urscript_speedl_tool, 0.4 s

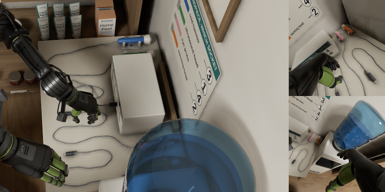R -143 931 358, 0 100 0, 100 0 -8, 96, tips 15 -12 123, 21 106 124, 4 106 125, -13 107 122, -28 104 102. L -61 1218 644, -10 99 -5, -98 -10 -15, 26, tips 15 -26 124, 21 -67 125, 4 -67 125, -12 -68 121, -28 -70 109. Base. Camera 1309, 10 84 53, 99 -12 0

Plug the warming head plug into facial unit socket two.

speedl(in_tool([0.000, 0.000, 0.000, 0.00, 0.00, 0.00]), a=5) # right
rq_move(0) # right
set_thumb([0.000, 0.000, 0.000]) # right
set_index([0.000, 0.000, 0.000]) # right
set_middle([0.000, 0.000, 0.000]) # right
set_ring([0.000, 0.000, 0.000]) # right
set_little([0.000, 0.000, 0.000]) # right
speedl(in_tool([0.128, 0.049, 0.037, 0.04, -0.10, 1.78]), a=5) # left
rq_move(186) # left
set_thumb([0.000, 0.000, 0.000]) # left
set_index([0.000, 0.000, 0.000]) # left
set_middle([0.000, 0.000, 0.000]) # left
set_ring([0.000, 0.000, 0.000]) # left
set_little([0.000, 0.000, 0.000]) # left
set_base([0.000, 0.000, 0.000])
